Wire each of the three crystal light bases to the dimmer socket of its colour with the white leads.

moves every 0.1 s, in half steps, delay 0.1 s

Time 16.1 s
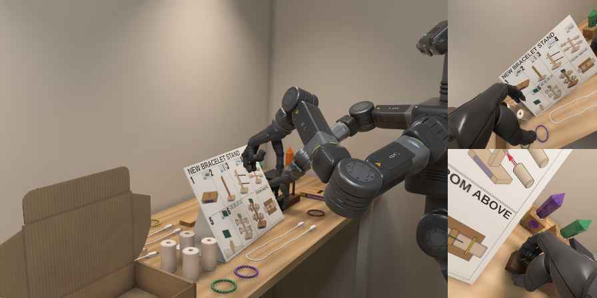C513 R555646661500600500420500559043t514516624i521574625m504575626r488575622l472571609e638561679 L533584558501600500582500442059t515491624i524419626m506415625r490460566l479461559e563574477

R503458500i500510500m500510500r500510500l501513500 L547558609500506500500t500490500i500505500m500512500
R501446499t501495500 L546562602500506500500t500491500i500506500m500505500
R503444500l500503500 L544568600501506499500t500498500m500505500
R504444499 L543574599501504499500t500497500
R503444500500502500500 L540576596500504500500i500502499
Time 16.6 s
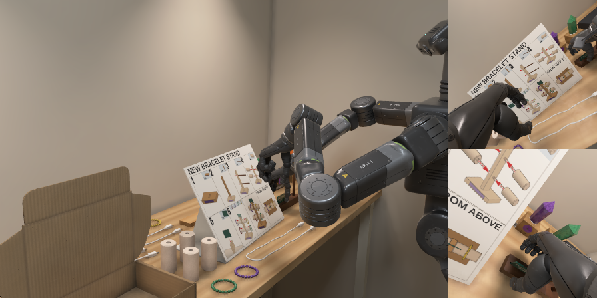C513 R555635661500600500420500559062t515508625i521585625m504586626r488586622l473588610e640554681 L543600584501600500579499438035t515479624i524430626m506428625r490460566l479461559e557588501

R506446497499516496500 L540582593500504500500t500492499i499504499m500504499r500500498l500500498
R513450496497530492500 L539582589500504500500t500499500i500501500m500501500r500500499l500500501
R518456490494544489500t500501500 L537586585501504501500i500498500l500500501
R524462487493550487500e474476477 L536588580r500500501
R527468487491554486500e473480476 L530580569501502501500t500501500
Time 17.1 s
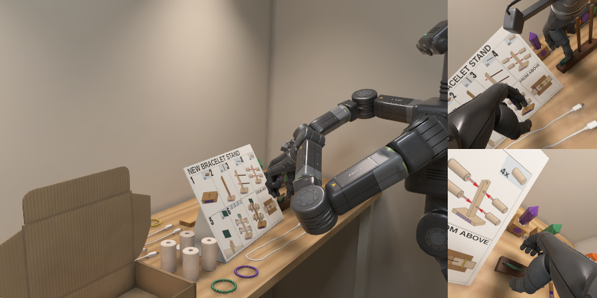C513 R557623660505600496435506576062t515508624i521585625m504586626r488586622l472588610e637548678 L552621608502600500577499436030t515476624i524431625m506431625r490460566l479461560e561601519

R528472486490556487500e479486479 L524566555e528540542
R530478487489556489500 L513536530
R531486486487554490500 L509516508501500499500
R531482486486556492500
R531488486486556492500
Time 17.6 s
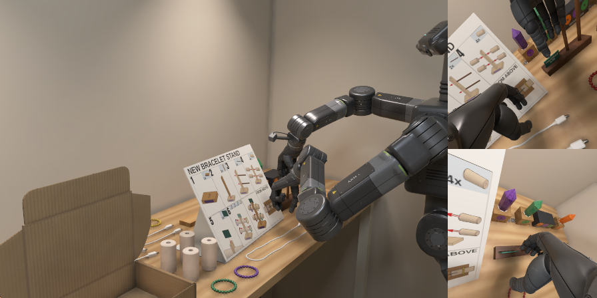C513 R564618657510598484475518595062t515508624i521585625m504586626r488586622l472588610e634546675 L556633617502600500576499435031t515476624i524430625m506431625r490460566l479461560e565606525

R532492487484554493500
R531496489484554493500
R531498489484554496500
R532500487484556499500
R537504486483554500500
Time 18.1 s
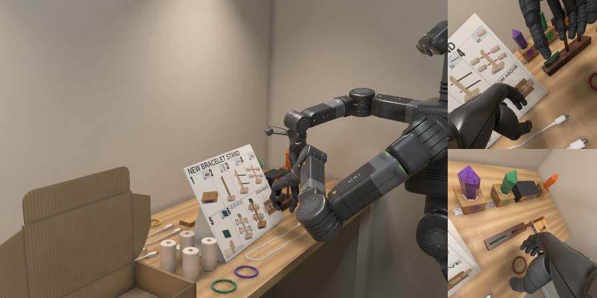C513 R572616652502594466527532591062t515508624i521585625m504586626r488586622l472588610e635549677 L556633617502600501576499435031t515476624i524430625m506431625r490460566l479461560e565606525

R537508486484552501500
R534512486487546501500
R528512489490538501500
R517508491493520501500
hold
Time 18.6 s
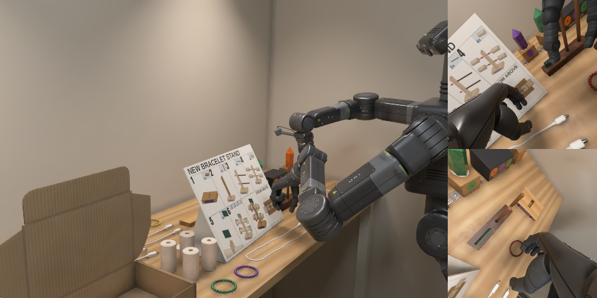C513 R579619649486590459559541569062t515508624i521585625m504586626r488586622l472588610e641552682 L556633617502600501576499435031t515476624i524430625m506431625r490460566l479461560e565606525

hold
R501498499500500500500
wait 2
R503498500
hold
L501496499
hold
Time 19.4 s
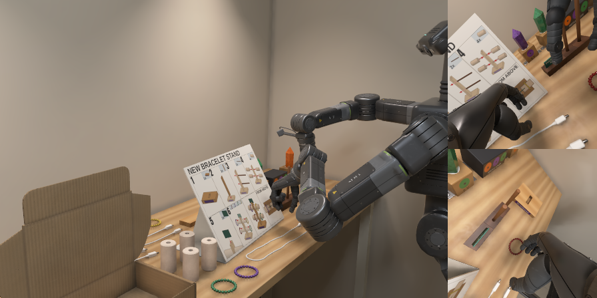C513 R579619649485589458560542568062t515508624i521585625m504586626r488586622l472588610e641553682 L556633617502600501576499435031t515476624i524430625m506431625r490460566l479461560e565606525

L501496499
hold
hold
L534504494t500495500i500503500m501504500
L565512488499502501500
L592524484i500503500m500503500
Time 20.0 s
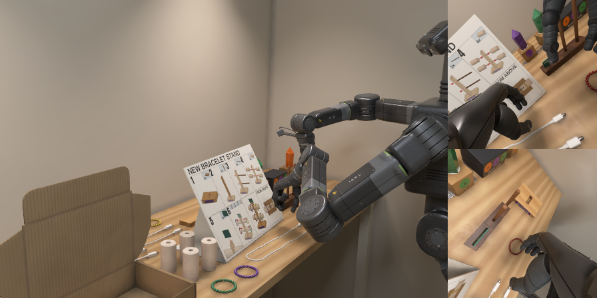C513 R579619649485589458560542568062t515508624i521585625m504586626r488586622l472588610e641553682 L562634616502600500576499435025t515473624i524432625m507434625r490460566l479461560e566608525

L595532481500500503500i500500501
L583546484t500494499i500502500m500503499r500499498l500500499
L559554488t500501500i500499500m500501500r500499500l501500500
L531554494t500501500i500502500l501500500e518516487
L511544497m500499500r500500501
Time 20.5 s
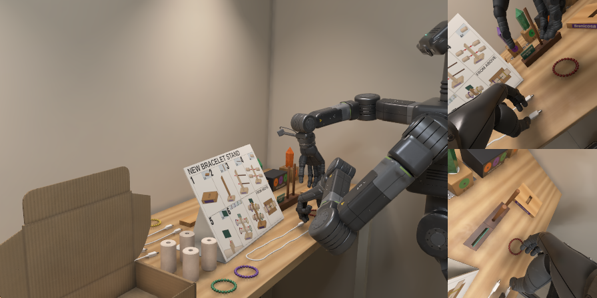C513 R579619649485589458560542568062t515508624i521585625m504586626r488586622l472588610e641553682 L580645613500600501576500435021t515471624i524433625m506436625r490459566l479461560e574616523

L500524497m500499500
R501498499
L501502499
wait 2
Lt500496500i500505500m500505500
hold
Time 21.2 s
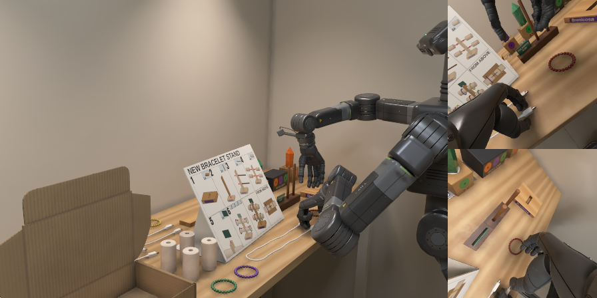C513 R579619649485589458560542568062t515508624i521585625m504586626r488586622l472588610e641553682 L579648613501600501576500435021t515471624i524435625m506435625r490460566l479461560e574616522

Li500506500m500505500
Lt500496500i500507499m500505500
Li500507499m500505500
Lt500496500i500506499m500505500
Lt500501500i499500500m500503500
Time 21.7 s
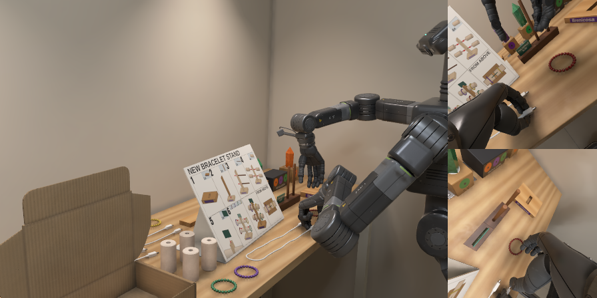C513 R579619649485589458560542568062t515508624i521585625m504586626r488586622l472588610e641553682 L579648613500600501576500435008t515466624i524442625m506443625r490460566l479461560e574616522

Lt500496499i499502499m500502499r500500499l500500499
L503502497t501490497i499505498m500504498r500500497l500500498
Lt501485495i499507498m499505497l500500497
Lm499506497r500500497
Li498507498r500500497l501500497
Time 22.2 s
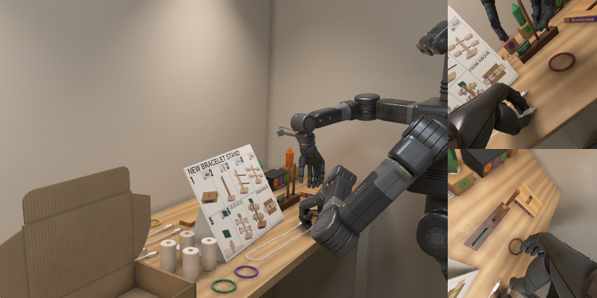C513 R579619649485589458560542568062t515508624i521585625m504586626r488586622l472588610e641553682 L579648613501600501576500435006t515465624i524443625m506444625r490460563l479461557e575616522

Lm500507497r500500497
Lr500500497l501499498
Lr500500497l500500498
Rl500502499
Rt500498501i500503501m500501500r500499500 Lr500499497l500500498
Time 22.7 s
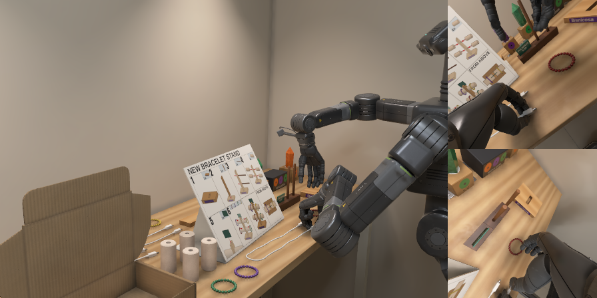C513 R579619649485589458560542568062t515508624i521585625m504586626r488586622l472588610e641553682 L580648613501600501576500435006t515465624i523443625m506444625r490460559l479461553e575616522

Rt500491501i501510501m501506500r500484496l501494501
Rt500485500i502516500m502513500r501462478l503471496
Rt500483498i502515499m502517500r502459458l507451475 Lr499499499l500499499
Ri502510498m502514500r502474456l506460455
Rt500494498i501504499m501508499r501491471l502482458
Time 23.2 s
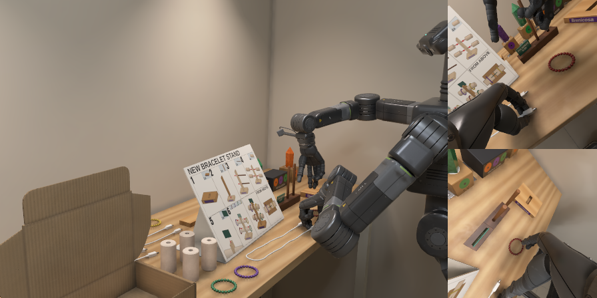C513 R579619649485589458560542568096t515490624i523604625m506603626r489541581l479540584e641553682 L580648613501600501576500435006t515465624i523443625m506444625r490458556l479459552e575616522

Rr501499488l500500479 Lr500498499l500499499
Rl500502493
R500498497500502500500t500507501i500497501m500498500r500501496l501501496 L500498497
R497502489504514499500t500513502i500492501m500492500 L500482497
R494508477507528496500t500516501i500488500m500488500l500500498 L501460499500502500500
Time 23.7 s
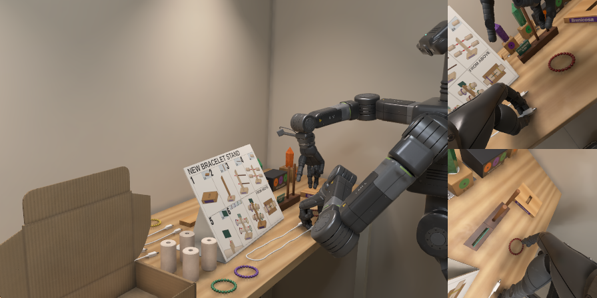C513 R579620648484590459562542566092t515495624i524600626m506603625r490540567l479539560e641553681 L579648613501600500576500435006t515465624i523443626m506444625r490457556l478458551e574616522

R494512469508542494500t500513500m500488500r500500499 L510434499500504500500
R493512468510550493500t500511500i500496498m500488500 L523430494499508499500t501491497i500505498m500505498
R491514469511554491500t500512500i500494499m500488500 L549474487499518499500
R491514469511554491500t500515500i500489500m500488500 L575530481497524497500e514514483
R491514472510556490500t500513500i500488500m500488500 L579554480497524497500t501490497i499505498e520518477
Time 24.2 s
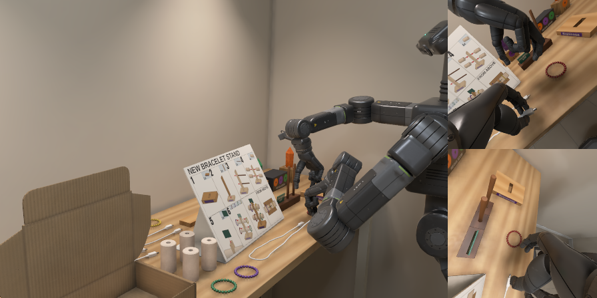C513 R576624641476594476587532538054t515516624i524586625m506583625r490540566l479539559e633555675 L588640611502600499568498427006t515465624i524443625m507444625r490457556l478458551e574616524

R491514472508556489500i500488500m500488500 L562540486499518499500
R490516473507556487500t500501500i500488500m500495500 L535524490499512499500
R490516473506554489500t500501500i500495500m500495500 L514508497
R490516476504554487500t500498500m500499500
R490518476503554486500t500504499i500500499m500497499r500500499
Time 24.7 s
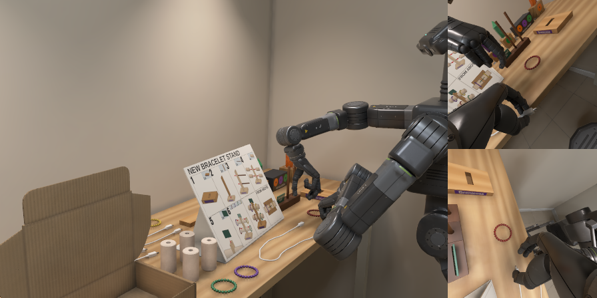C513 R573628635479598493598520493035t515522625i524572625m506572625r490540566l479539559e626560667 L596646609503600498561497421006t515465624i524443625m507444625r490457556l478458551e576618522

R490520473501554487500t500501500i500498500m500498500
R490520473501554487500t500504499m500498500
R489524472499556487500t500508498i500496499m500496499r500500497l500500498
R489526472497554489500t500499500i500499500m500500501r500500501l501500500
R489526475497546489500m500501500r500500501l500500501
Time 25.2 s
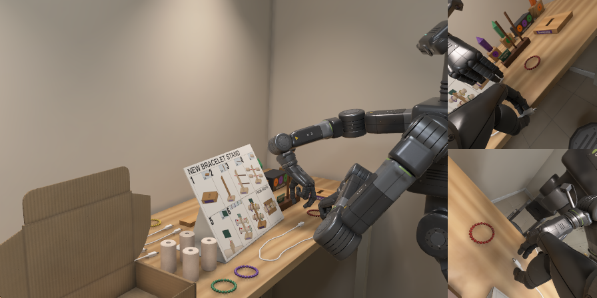C513 R571634629490600501585509448025t515528623i524569625m506568625r490540564l479539558e622567661 L596646609503600498561497421006t515465624i524443625m507444625r490457556l478458551e576618522

R491522477497534492500
R494514486499520496500m500501500
R500504494
hold
hold
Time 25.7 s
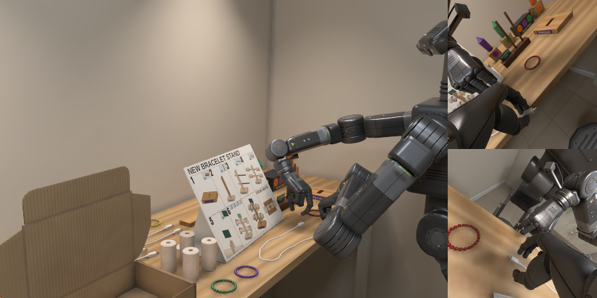C513 R569638626495600501576505435031t515524624i524570625m506570625r490540566l478539560e621570658 L596646609503600498561497421006t515465624i524443625m507444625r490457556l478458551e576618522

hold
R504504484499500496500t500504500i500496500m500495500
R507514470499500490500
R508532472499500490500t500504500i500496500
R506542486t500503500l501500499
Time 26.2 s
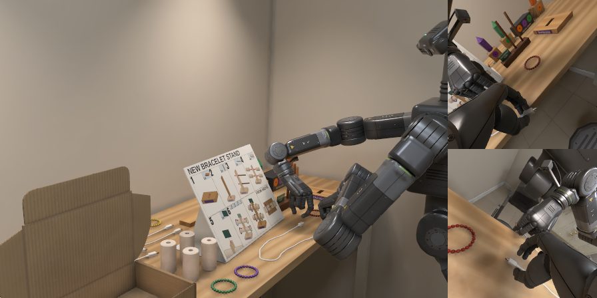C513 R570641622500600500576500435023t515527624i524566625m506566625r490540566l478539560e620573654 L596646609503600498561497421006t515465624i524443625m507444625r490457556l478458551e576618522

R504544496t500500501l501500500
R501534499t500502500i500499500m500498500 L503498500
R503520500t499500500m501500500
Rm500501500
R503502500m500501500
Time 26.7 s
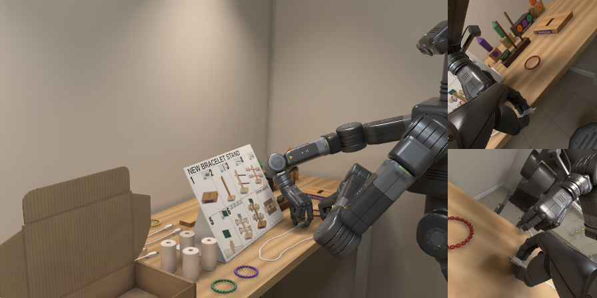C513 R570648621500600500576500435021t515528624i524565625m507565625r490540566l479539560e619577651 L596646609503600498561497421006t515465624i524443625m507444625r490457556l478458551e576618521

Ri500501500
hold
Rt500504500i500496500m500495500
hold
Rt500505500i500495500m500495500
Rt500505500i500495500m500495500
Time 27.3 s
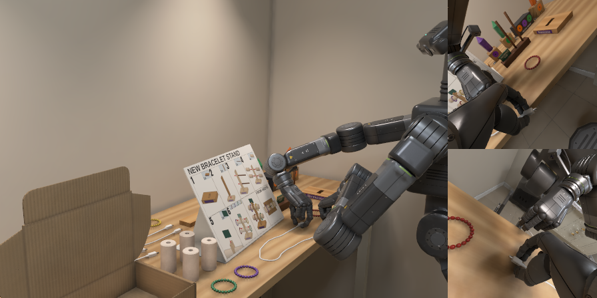C513 R570648621500600500576501435016t516530625i524561625m506561625r490540566l479539560e619577651 L596646609503600498561497421006t515465624i524443625m507444625r490457556l478458551e576618521

Rt499506500i500495500m500495500
Rt499507500i500495500m500495500
Rt499508499i500495500m500495500
Rt500504499i500499500m500495500
Rt500508498i499498499m500498499
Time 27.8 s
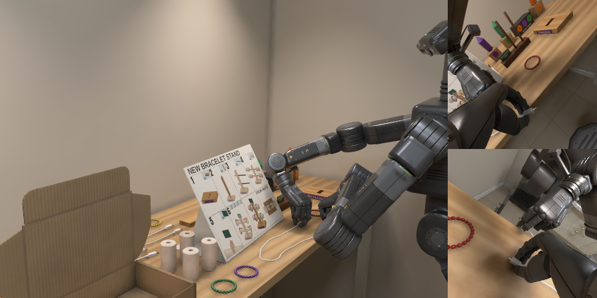C513 R570648621499600501576501435008t515532626i524556626m506555626r490540566l479539560e619577651 L596646609503600498561497421006t515465624i524443625m507444625r490457556l478458551e576618521

Rt501514496i499495498m500497498r500500498l500500498
Rt501520493i498493497m499495496r500500497
Rl501500497
Ri498492497m499493496r500500497
Rm500493497r500500497l501500498
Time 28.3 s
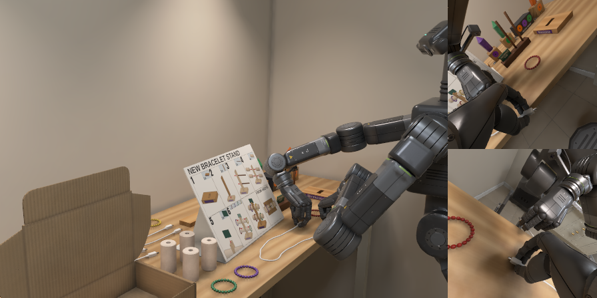C513 R570648621500600501576501435006t515534625i523556625m506554625r490540563l479539557e619577651 L596646609503600498561497421006t515465624i524443625m507444625r490457556l478458551e576618521

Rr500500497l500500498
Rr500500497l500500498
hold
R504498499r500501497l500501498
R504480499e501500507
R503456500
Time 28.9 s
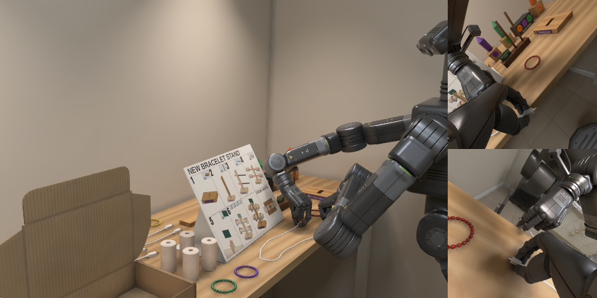C513 R570648621500600500576500435006t515534625i524556625m507554625r490540558l479540553e619577651 L596646609503600498561497421006t515465624i524443625m507444625r490457556l478458551e576618521

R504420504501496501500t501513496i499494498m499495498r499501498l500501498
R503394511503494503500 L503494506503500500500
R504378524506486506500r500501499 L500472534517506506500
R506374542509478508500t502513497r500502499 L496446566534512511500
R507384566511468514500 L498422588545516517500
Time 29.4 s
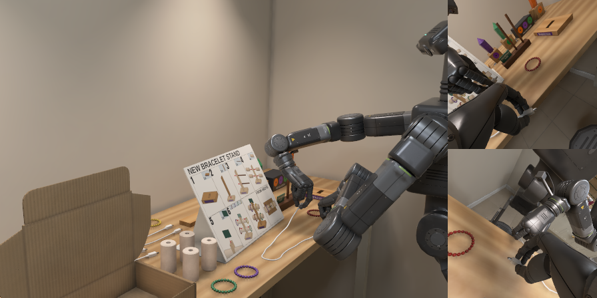C513 R570625624497600503580504440005t514535624i524556626m506554625r490542556l478541551e621563660 L596643613501600506559504419006t515465624i524443625m507444625r490457556l478458551e576617523

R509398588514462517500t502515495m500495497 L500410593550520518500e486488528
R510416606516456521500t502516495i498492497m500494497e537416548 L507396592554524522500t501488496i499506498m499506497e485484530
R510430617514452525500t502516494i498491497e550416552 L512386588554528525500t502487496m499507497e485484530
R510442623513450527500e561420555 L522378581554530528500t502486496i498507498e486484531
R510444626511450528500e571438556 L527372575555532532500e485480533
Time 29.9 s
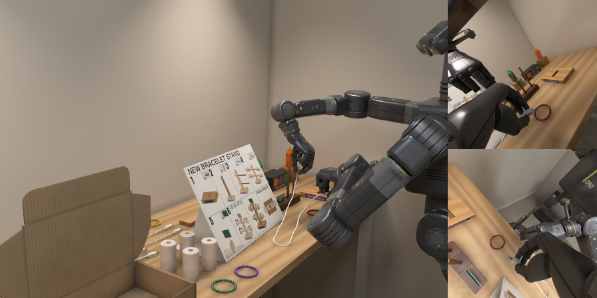C513 R571603649476597510593526474004t514537624i524557626m506554625r490543556l478541551e632543673 L596618638489587548538549421006t515465624i524443625m506444625r490457556l478458551e572614531

R512438624509452528500t502515495 L538368563555536535500e483476534
R510432620504454527500 L550366552554538539500i499508497e482474535
R508420612503456525500 L562366542553542546500e480468537
R506406602502460524500 L576370531553544552500e478462540
R506396588500466520500 L589380515551548559500
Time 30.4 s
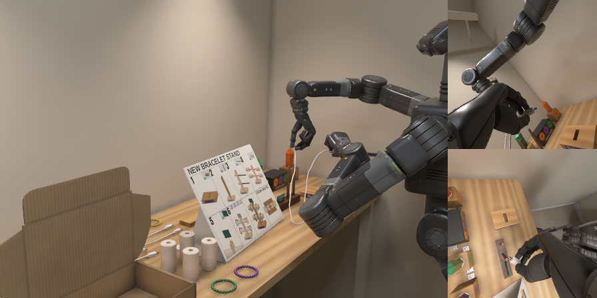C513 R572586679451587499587548513004t514537624i524557626m507554625r490543556l478541551e650533684 L608583654487551585490585448006t515465624i524443625m506444625r490457556l478458551e567606541

R506392579500472517500 L602390500553554566500
R503396562499478513500 L612410487553558575500
R502412547500486508500 L616436474550560580500
R502444524501492504500 L612468464544560586500
L599498457537558588500
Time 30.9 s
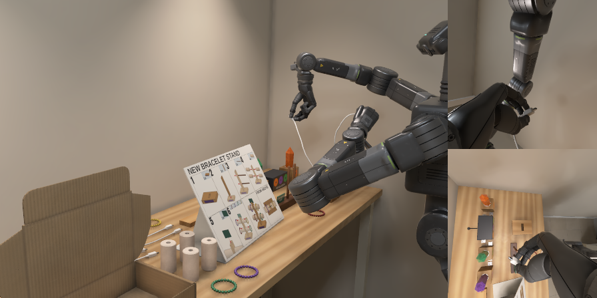C513 R573561697443581488576558528004t514537624i524557626m507554625r490543556l478541551e655526685 L636559653515509598427568505006t515465624i525444625m506444625r490457556l478458551e560590552

R500496497 L580530453533558592500
L559556454527556595500
L528580457520556599500e485394530
L498590459515554599500e494388531
L463598463507552600500
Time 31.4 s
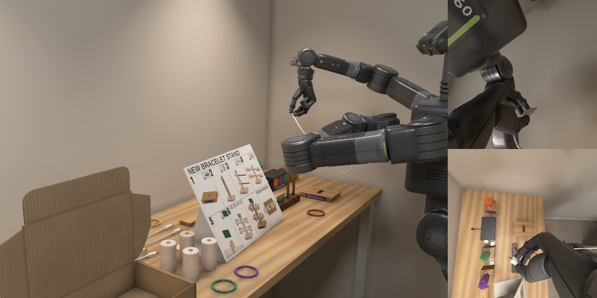C513 R573560697443581488576558529004t514537624i524557626m507554625r490543556l478541551e655526685 L652572642553515583417491555006t515465624i525444625m506444625r490457556l478458551e555564560

L435596466502550603500
L404584472495544602500
L381568478489538599500
L367546481485530592500
L364526484482522586500
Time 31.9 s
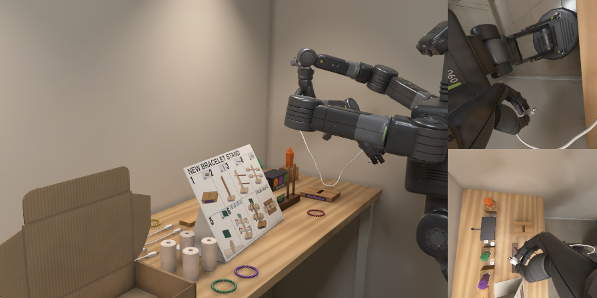C513 R573560697443581488576558529004t514537624i524557626m507554625r490543556l478541551e655526684 L630595635548564560477443579006t515465624i525444625m506444625r490457556l478458551e560536565

L373506486482514578500
L388492488483510565500
L433490490489504540500
hold
hold
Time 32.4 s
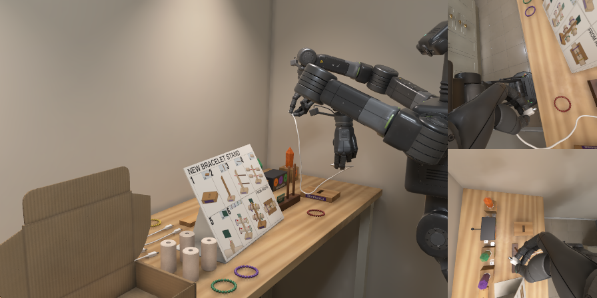C513 R573561697443581488576558529004t514537624i524557626m507554625r490543556l478541551e655526684 L603597632513588547515452586006t515465624i525444625m506444625r490457556l478458551e567522568

hold
L501500496500500500500
hold
R500496494
R500496492
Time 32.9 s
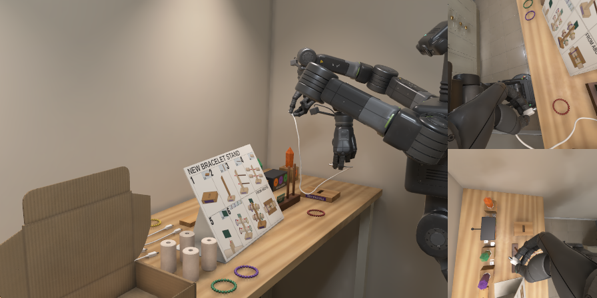C513 R573561697443581488576558529004t514537624i524557626m507554625r490543556l478541551e655526684 L603598632512588546515452587006t515465624i525444625m506444625r490457556l478458551e567523568

hold
R500498494
hold
hold
hold
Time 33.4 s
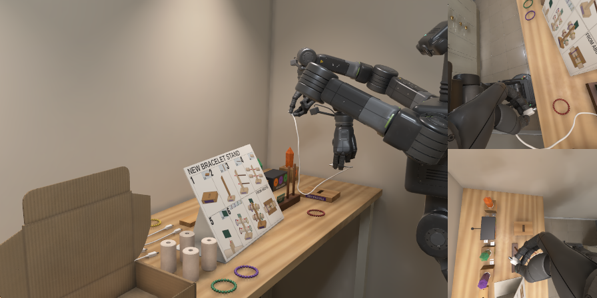C513 R572561696443581488576558529004t514537624i524557626m507554625r490543556l478541551e655526684 L603598632512588546515452587006t515465624i525444625m506444625r490457556l478458551e567523568

hold
Rt503515495i498490496m499493496
hold
B501500498
B508501491
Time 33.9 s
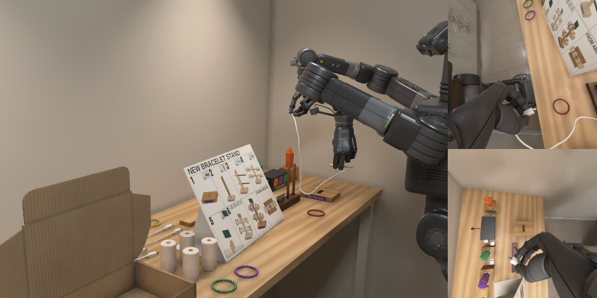C513 R572561696443581488576558529004t514536624i525557626m506554625r490543556l478541551e655526684 L603598632512588546515452587006t515465624i525444625m506444625r490457556l478458551e567523568

B520502479
L497498500 B533503465
B543503453
B550504445
B554504441
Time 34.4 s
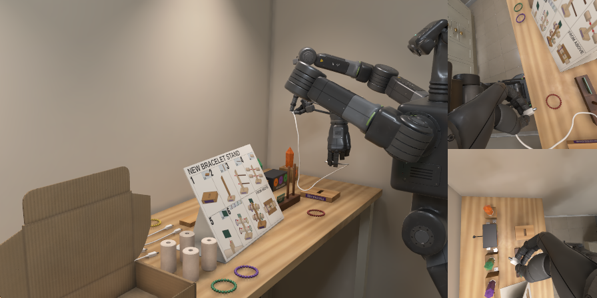C513 R575560712441581494579558521004t514536624i525557626m506554625r490543556l478541551e655526693 L598597645517588545524452584006t515465624i525444625m506444625r490457556l478458551e553523589

B554504440
B551503444
B544503451
B535502462
B523502475
